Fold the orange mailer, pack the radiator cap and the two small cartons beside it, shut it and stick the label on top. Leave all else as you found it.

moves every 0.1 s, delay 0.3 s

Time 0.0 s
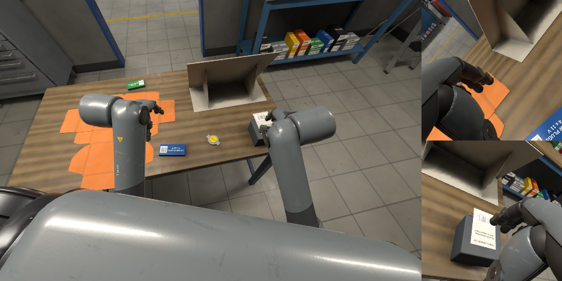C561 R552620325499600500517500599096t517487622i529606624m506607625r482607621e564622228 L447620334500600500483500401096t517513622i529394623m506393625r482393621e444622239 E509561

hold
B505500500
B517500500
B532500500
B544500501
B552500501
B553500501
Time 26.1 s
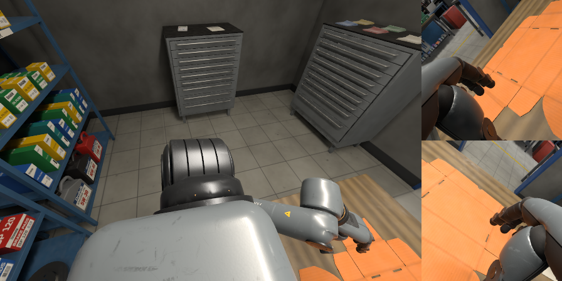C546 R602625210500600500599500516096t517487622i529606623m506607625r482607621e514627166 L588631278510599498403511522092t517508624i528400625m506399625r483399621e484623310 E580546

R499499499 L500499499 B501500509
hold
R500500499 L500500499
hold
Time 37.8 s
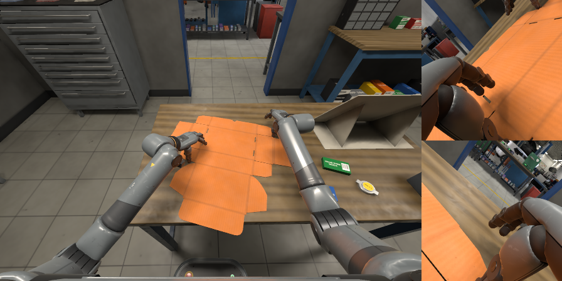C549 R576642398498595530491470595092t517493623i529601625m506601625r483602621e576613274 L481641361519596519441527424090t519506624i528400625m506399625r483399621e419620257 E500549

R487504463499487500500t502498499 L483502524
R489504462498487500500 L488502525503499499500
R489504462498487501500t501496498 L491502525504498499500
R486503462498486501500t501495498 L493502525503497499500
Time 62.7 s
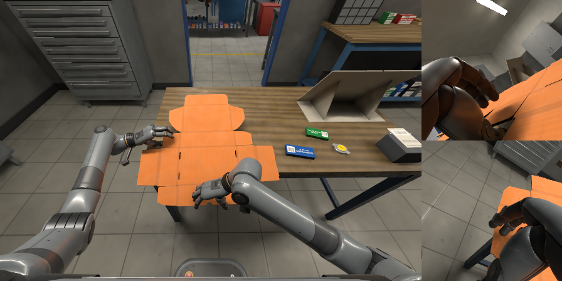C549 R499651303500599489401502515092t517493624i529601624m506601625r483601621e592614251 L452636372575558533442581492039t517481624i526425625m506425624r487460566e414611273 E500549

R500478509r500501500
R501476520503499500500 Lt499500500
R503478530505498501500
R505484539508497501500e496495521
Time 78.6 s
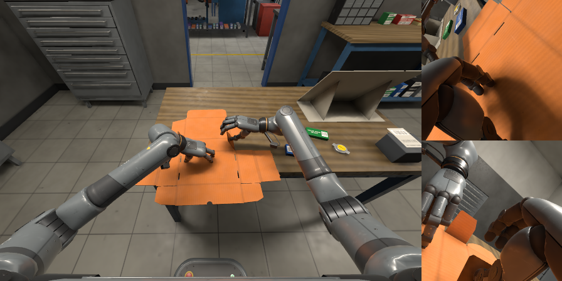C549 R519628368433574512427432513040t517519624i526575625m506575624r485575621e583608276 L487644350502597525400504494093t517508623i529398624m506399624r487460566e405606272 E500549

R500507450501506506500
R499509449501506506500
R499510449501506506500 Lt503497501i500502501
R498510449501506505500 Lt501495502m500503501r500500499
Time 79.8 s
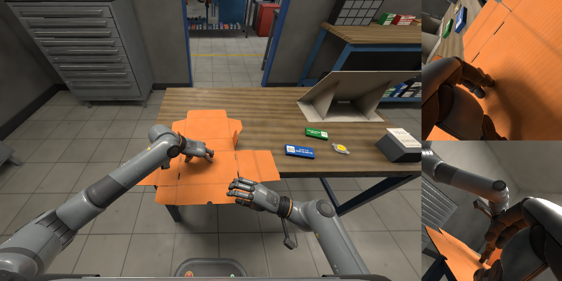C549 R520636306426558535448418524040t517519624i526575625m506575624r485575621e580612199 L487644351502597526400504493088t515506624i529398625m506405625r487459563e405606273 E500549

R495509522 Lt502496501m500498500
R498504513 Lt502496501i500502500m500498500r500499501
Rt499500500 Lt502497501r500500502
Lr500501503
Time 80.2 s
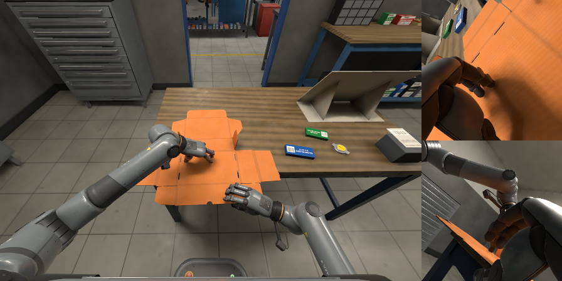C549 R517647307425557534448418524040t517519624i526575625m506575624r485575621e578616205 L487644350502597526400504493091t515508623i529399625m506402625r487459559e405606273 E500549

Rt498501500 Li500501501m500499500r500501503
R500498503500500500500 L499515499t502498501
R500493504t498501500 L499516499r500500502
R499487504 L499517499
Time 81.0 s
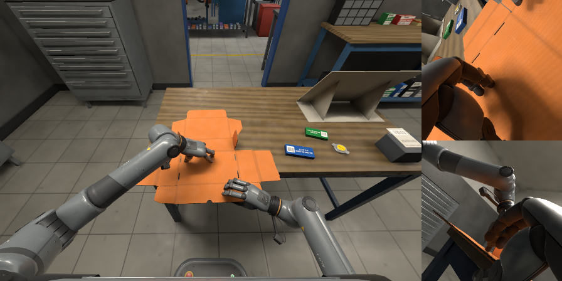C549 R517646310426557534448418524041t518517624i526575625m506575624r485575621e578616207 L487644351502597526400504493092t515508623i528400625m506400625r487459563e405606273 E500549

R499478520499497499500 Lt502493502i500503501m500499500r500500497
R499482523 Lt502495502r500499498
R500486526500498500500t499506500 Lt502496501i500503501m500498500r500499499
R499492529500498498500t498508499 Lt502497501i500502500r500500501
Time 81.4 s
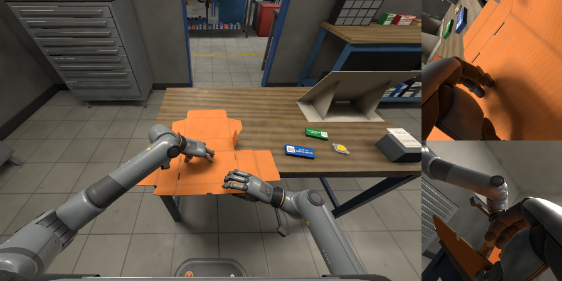C549 R517634313425557533448418523042t517517623i526575625m506575624r485575621e582616209 L487644351502597526400504493090t515507623i529399625m506403625r487459561e405606273 E500549

R498497531498498494500t498509499 Lm500499500r500500502
R497502531497499492500t497510499 Lt502497501m500499500r500501503
R498507530497499491500t497509499 Lt502498501i500501501
R498512527498499491500t496506499 Lt502497501
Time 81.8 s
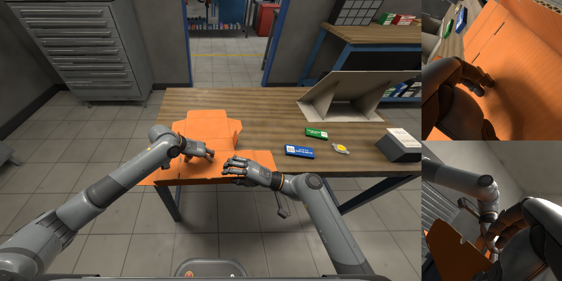C549 R516628323424558529446419522045t518514624i526575625m506575624r485575621e585618221 L487644351502597526400504493091t515508623i529399625m506401625r487459560e405606273 E500549

R498515524498499492500 Lt502496502i500502501r500500501
R498517520498499493500t496499500 Lt502492502i500503500m500502500r500499500
R498518517498499493500t495497501 Lt502488503i500505501m500504500r500499498
R498518514499500495500t492493501 Lt502490502m500503500r500500497
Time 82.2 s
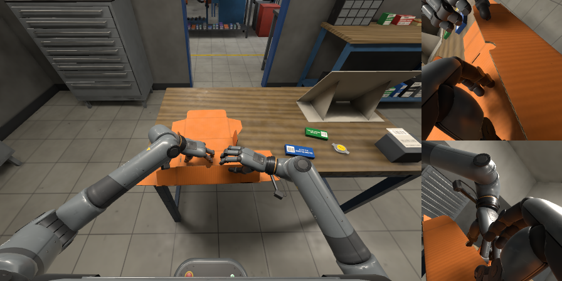C549 R515630334431568525436427523035t518524623i526575625m506575624r485575621e589618235 L487644351502597526400504493092t515508623i529399625m506401625r487460563e405606273 E500549

R497515512t490489502 Lt502493502i500504501m500501500r500500497
R498508505500501501500t489486502 Lt502494502i500503501m500498500r500500497
R499497496502501506500t488483502 Lt503495502r500499499
R501490487504502510500t488481502 L499517499t503496501i500502500m500497500r500500501
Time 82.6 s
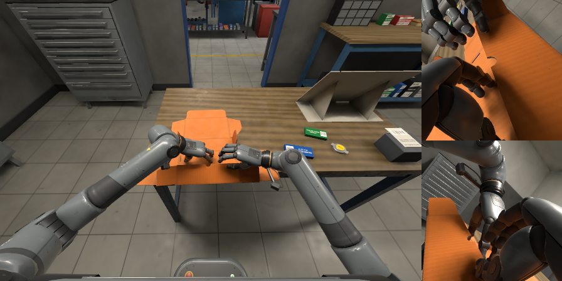C548 R515634339437575521429434524029t522530622i526575625m506575624r485575621e590617243 L486644352502596526400504493090t514507623i529399625m506403625r487459562e405607273 E500549

R504488479504502511500t490482501 L499517499t503495501m500499500
R505492473503502511500t495487500 Lt502494502i500504501m500501500
R505497471503502510500t499492500 Lt502494502r500500499
R509499472502501507500t501496500e497496464 L500517499
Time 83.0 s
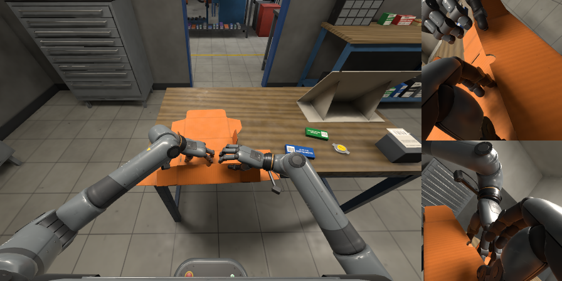C549 R515630335433570525434428524037t514521623i526575625m506575624r485575621e589618236 L487644350502597526400504493091t514507623i529399625m506402625r487458559e405607272 E500549

R517497473500499501500t503500500 Lr500499499
R524495476498497494500t505505500
R528494483496494488500t506508500 L499517499t502494502m500499500
R530495488495493484500t504507500
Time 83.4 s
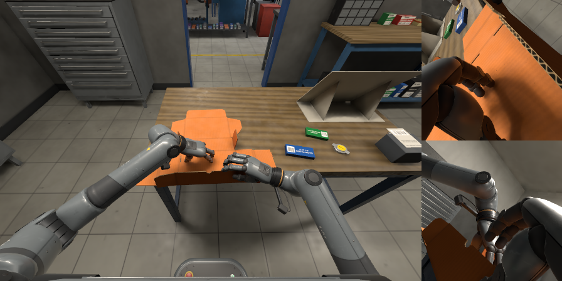C549 R518627323425559530445419522049t510509624i526575625m506575624r485575621e586617220 L487644351502597526400504493091t515508623i529399625m506402625r487459560e405606273 E500549

R532497492495493483500t502505500 Li500503501
R533500492495493484500
R533504490495493484500 L499517499t502492502i500504501m500501500
R533508489495493483500 Lt502491502m500502500r500500499
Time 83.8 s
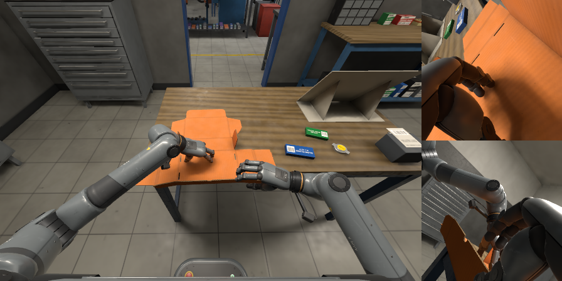C549 R529624313434571523432430521043t516516624i526575625m506575624r485575621e596609214 L487644351503597526400505493091t515508623i529399625m506402625r487458559e405606273 E500549

R532510488495493483500
R526508491496495486500 Lt502492502r500500498
R513505497498497493500 Lt502493502i500503501m500499500r500500499
Lt502495502m500498500r500500501
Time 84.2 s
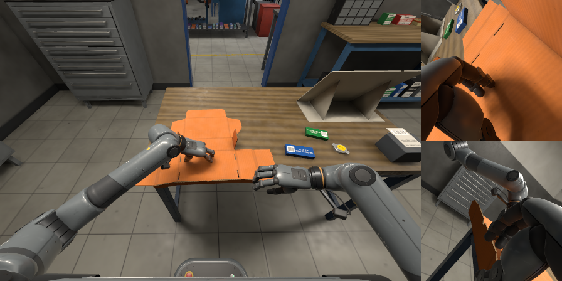C549 R543625308450585513416448518041t516518624i526575625m506575624r485575621e607600215 L487644351502597526400504493091t515508623i529399625m506402625r487458559e405606273 E500549

Lt502496501i500502500r500501502
Lt502495501r500501503
Lt502492502i500504500m500501500r500500501
Lr500499499
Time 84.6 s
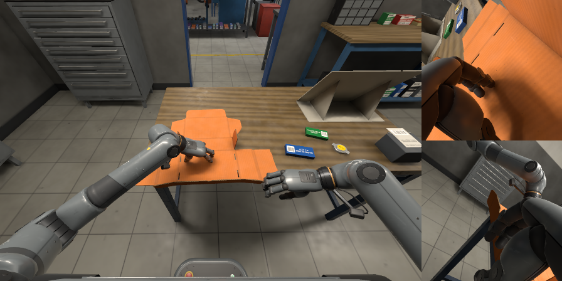C549 R552628303463593506408463514041t516518624i526575625m506575624r485575621e610596215 L487644351502597526400504493091t515508623i529399625m506402625r487458558e405606273 E500549

Lt502493502
R500502503 Lt502494502i500504501m500499500
Lt502495502i500503501
R500501503 Li500502501m500498500r500501502
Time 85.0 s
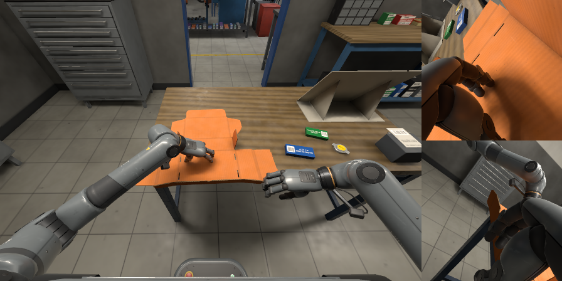C549 R552628304463593506408463514041t516518624i526575625m506575624r485575621e610596215 L487644351503597526400505493091t515508623i529399624m506402625r487458560e405606272 E500549

Lt502496501
R500503503499501500500t501498500i500503500m500502500r500503500 Lr500501503
R499519503499506497500t501492500i501509500m500508500r499508500 Lt502494502i500503501m500501500
R497535504499511494500t500492500m500508500r499508500 Lt502494502
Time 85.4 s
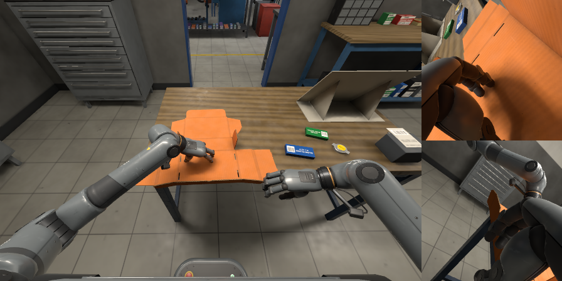C549 R552628304463593506408463514041t516518624i526575625m506575624r485575621e610596215 L487644351503597526400505493092t515508623i529399624m506401625r487458559e405606273 E500549

R497532512498508494500m500506500 L499516499t502495502i500502501m500500499
R499519522499502495500 L499516499t502497501i500502500m500499500
R499510528499498496500 Lt502494502i500503501m500501500
R498505530499497497500 Lt502493502i500503501r500500499
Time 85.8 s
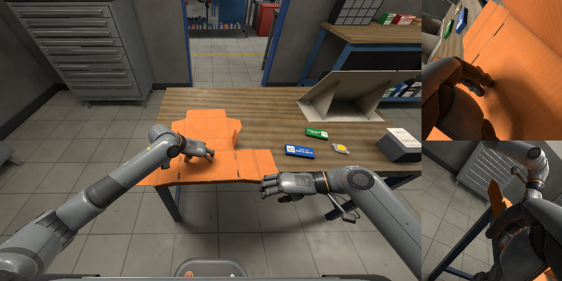C549 R551636304468594508408467522053t517512624i527582625m506582624r484582621e609596213 L487644351502597526400504493092t514508623i529399625m506401625r487459562e405606273 E500549

R494501529499499497500r500501500 Li500504501r500499498
R489500527500501498500 Lt502493502
R485499526500505498500 Lr500499498
R483499525500509499500r500502499
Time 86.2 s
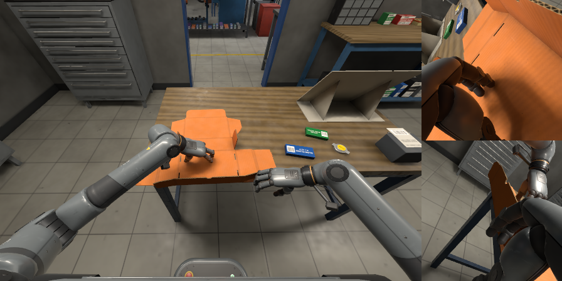C549 R551641314474596506406473522057t517510624i527583625m506584624r484583621e610599225 L487644351503597526400504493091t515508623i529399625m506402625r487459562e405606272 E500549

R484499523500513499500 Lt502494502i500503501
R485500521500516499500 Lt502495502m500499500
R484501517499517499500m500502500r500500501 Lr500501501
R483502512499517498500m500502500r500499501
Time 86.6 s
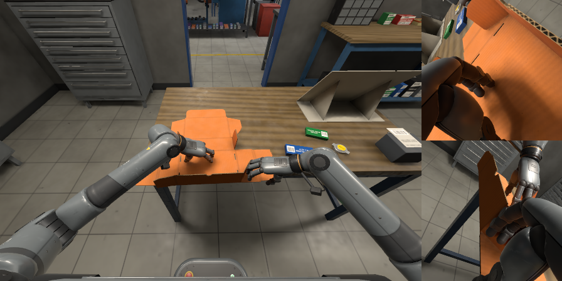C549 R545640325477597507407476529057t517510624i527583625m506584624r484584621e609602235 L487644351502597526400504493091t515508623i529399625m506402625r487458559e405606273 E500549

R479503506498514495500i500502500
R474504500496511493500 Lt502495501i500502500
R473506495494508491500i500503500 Lt502496501m500499500r500500501
R474506490493506490500 Lr500500502
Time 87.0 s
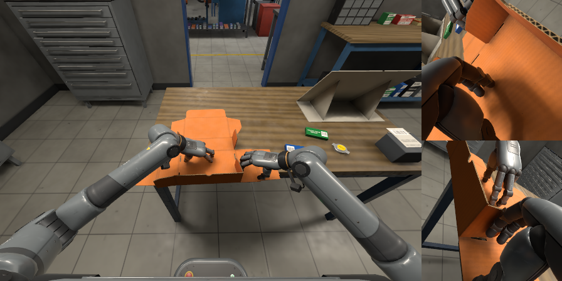C549 R538640332481598511417478551057t517510624i527582625m506584624r484585621e605606236 L487644351502597526400504493091t514508623i529399625m506402625r487459560e405606273 E500549

R478504485493504491500 Lt502497501i500502500
R483503481493503492500 Lm500499500r500501502
R490503487496501495500 Li500501501r500501502
R497502497
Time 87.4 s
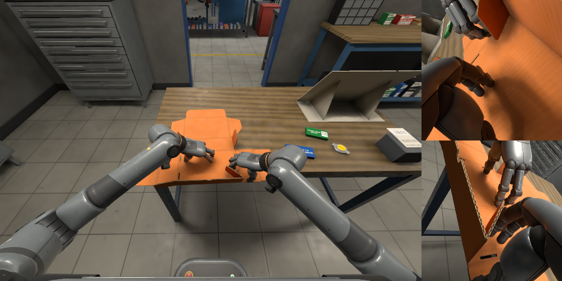C549 R528642329495600504422493563058t517510624i527584625m506584624r484584621e599611241 L487644351502597526400504493092t514509623i529399625m506401625r487459561e405606273 E500549

R507498506502501503500t501501500 Lt502497501r500500502
R518495511505502507500t502501500
R525493508507502509500t501501500i500499500
R528492502508501509500
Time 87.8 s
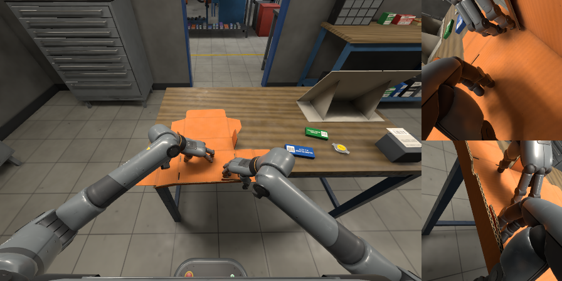C549 R523643323502600499424503565060t516508623i527585625m506585624r484584621e597613243 L487644351502597526400504493093t514509623i529399625m506400625r487460563e405606273 E500549

R528492497508500510500i500498500 Lm500499500
R525492494508499510500
R516495496506499506500
R506499500502499502500 Lt502498501r500500501
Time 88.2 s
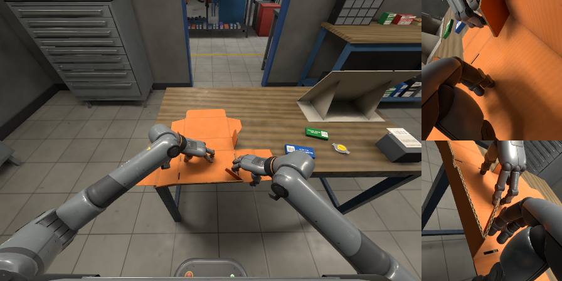C549 R533639326490599509426487566059t517510623i527585625m506585624r484584621e602609232 L487644351502597526400504493093t514509623i529399625m506400625r487460565e405606273 E500549

hold
Lt502497501i500501500m500501500
R500499502t500498500i500502500m500502500r500502500 L499515499t502492502i500504500m500506500r500500499
R500481502t500492500i501509500m500507500r499508500 L499508499499500501500t503478504i499511502m500513500r500500498
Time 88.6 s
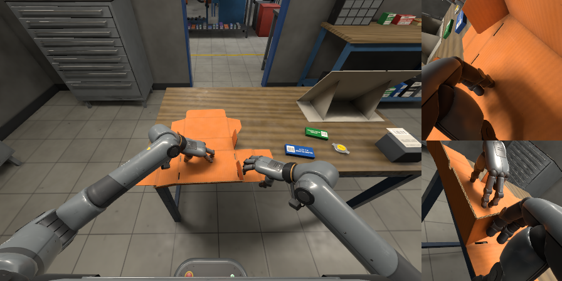C549 R539636323480596518427474563058t517510623i527584625m506585624r484584621e605604222 L487644351502597526400504493093t514509623i529399625m506399625r487460565e405606273 E500549

R499462503t500487500i501514500m500512500r499513500e502499508 L500499500500500501500t503462503i499519503m500519499r500500497
R498465504t500485500i501512500m500514500r499514499e474525506 L501489500t504451499i498526502m500520497r500500497
R496477504500500499500i501509500e438551506 L501483500t504460494i499521499m500515497r500500497
R496485503500499499500e418553511 L500478500t503472489i498523495m500517497r500500497
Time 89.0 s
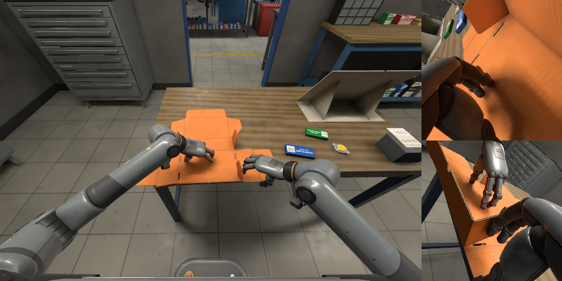C549 R540635323480597517427474564060t517509623i527584625m506586624r484585621e606603222 L487644351502597526400504493091t514508623i529398625m506403625r487460565e405606272 E500549

R495486503e423538516 L499478500t499518500i500502498m500501502r500500505
R496492503e454517513 L499486500
R499498501e485504506
hold
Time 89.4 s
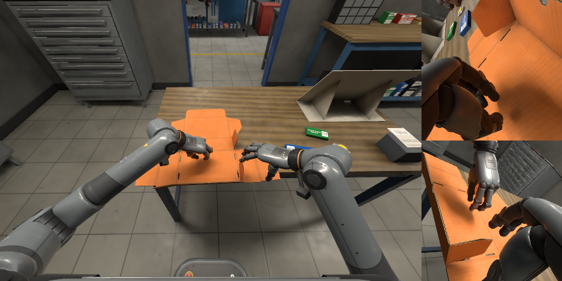C549 R538620324481597517427474563092t517492623i529601625m506600625r483600621e584619225 L487637350501597526400503493012t518456620i526429625m506428622r487459561e404605273 E500549

hold
R499500500
hold
R500499500e493502501 L500500500
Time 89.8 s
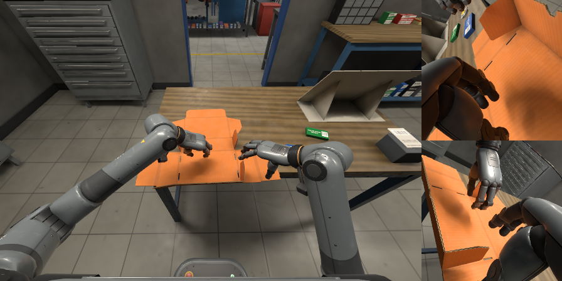C549 R537618325481597517426474563092t517492623i529601625m506601625r483601621e573624228 L487634350501597526400503493038t517480624i526426625m506425624r487460566e403604274 E500549

R500498500501500500500e466507505 L500498500
R496496500501498499500e450509512 L499493501500500499500
R486494508501491496500e483503523 L494482505
R477494517503485493500e524496534 L490474511499500501500
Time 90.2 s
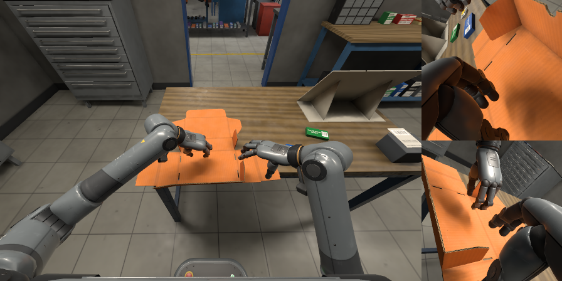C549 R537618325481597517426474563092t517492623i529601625m506601625r483601621e572624229 L487634350501597526400503493039t516481624i526425625m506425624r487459567e404604274 E500549

R474498522503484492500e533493539 L486477519493500504500
R472501524503484493500 L482485526487500506500
R469502525504483493500 L475492533484500507500
R467502525504483493500 L469499537484500507500
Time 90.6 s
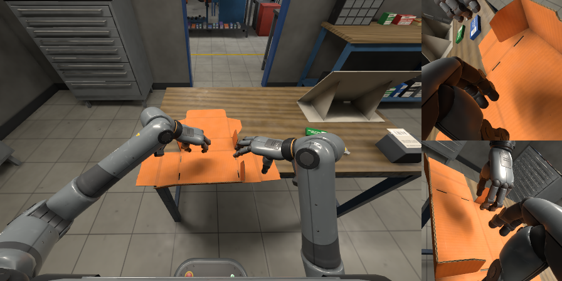C549 R532616329484597518418477552092t517492623i529601625m506601625r483601621e566626239 L485626352502597525400503493039t517481624i526425625m506425624r487459567e403601277 E500549

R468502524504483493500 L468501537484500507500
R470503523504483493500 L473501533486500507500
R473507521504483493500 L485500519492500505500
R476513518504485494500 L495500506
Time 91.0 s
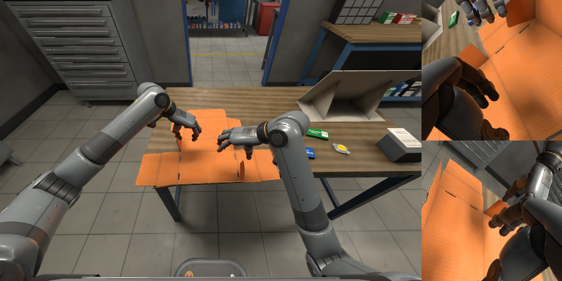C549 R519616339491598519405486528092t517492623i529601625m506601625r483601621e570622257 L474623365492600504401492494039t517481624i526425625m506425624r487459567e408591291 E500549

R482523512503491496500
R488533508502496499500e494503497
R495542504e496508488
R499544501e499508485
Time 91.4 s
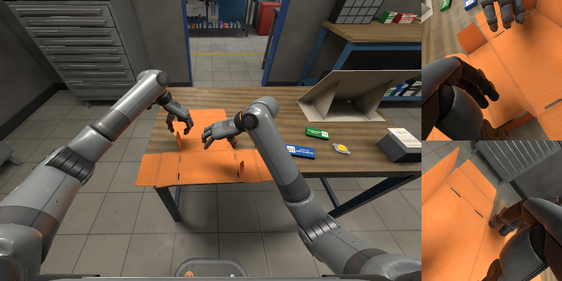C549 R507620349497597523400496503092t517492623i529601625m506601625r483601621e568616272 L466623373485598490401484496039t517481624i526425625m506425624r487459567e415583300 E500549

R500537499e500506487
R500528499500500500500e500504491
R500521499e500503494
R500515500e500502495
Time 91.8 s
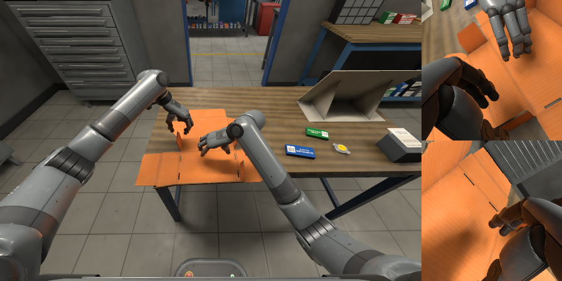C549 R504634352497597524400497499092t517492623i529601625m506601625r483601621e567618269 L466623374485598490401484496039t517481624i526425625m506425624r487459567e415583300 E500549

R501510500
R501510500
L499502502
hold
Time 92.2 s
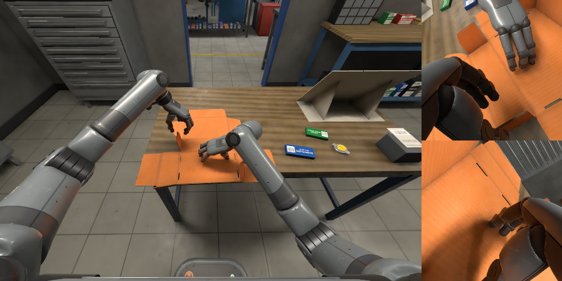C549 R504645352496597525400496499093t517492623i529601625m506601625r483601621e567619267 L466623374485598491401484496039t517481624i526425625m506425624r487459567e415583301 E500549

Rt501502500i500500499
hold
Rt501502501 L500501502
L500501503
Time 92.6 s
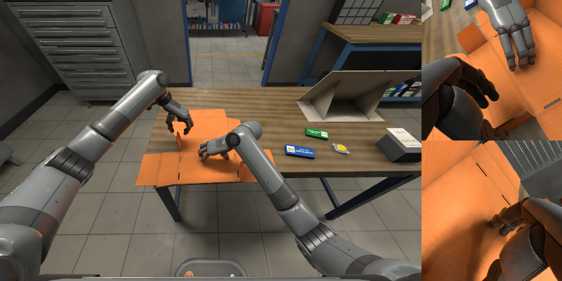C549 R504645352496597525400496500093t516492623i529601625m506601625r483601621e567619267 L466623374485598491401484496039t517481624i526425625m506425624r487459567e415583301 E500549

R501510500t501503501
Ri500499501
Rt501503501
Lt500498500
